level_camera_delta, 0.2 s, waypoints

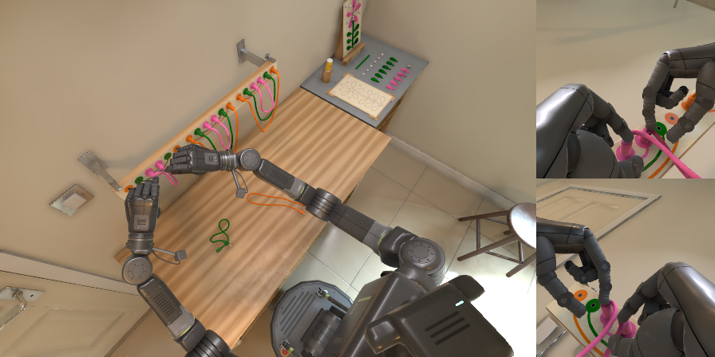R -291 640 376, -96 27 -5, -24 -92 -31, 6, tips 15 30 125, 16 59 124, 6 43 74, -10 40 66, -21 39 60. L -326 638 332, -12 26 96, -26 92 -29, 8, tips 16 -30 124, 16 -62 125, 6 -43 74, -10 -40 66, -21 -39 59. Base. Camera 1100, -2 88 48, 100 2 0

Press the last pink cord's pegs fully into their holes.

R492505509499501499504t500500500i498507502m500500499r500500500l500500500 L488506507499499500502t501499500i497497501m500500500r500500499l500500500 B500500500
